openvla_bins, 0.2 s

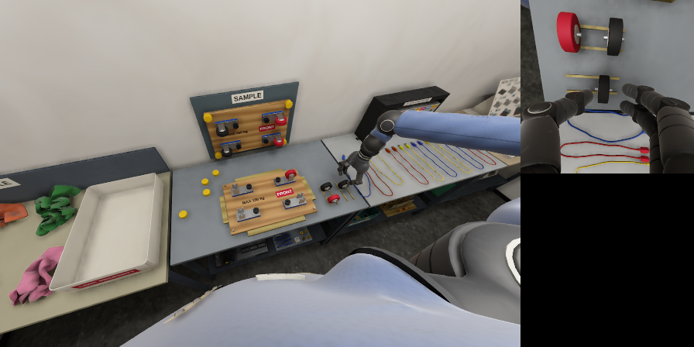R 465 19 932, -1 55 83, -29 -80 53, 43, tips 0 -33 177, 15 32 178, -15 32 178. Camera 855, -1 -61 -79

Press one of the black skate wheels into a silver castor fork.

135 133 133 128 128 128 73 128 128 128 128 128 128 128 128 128
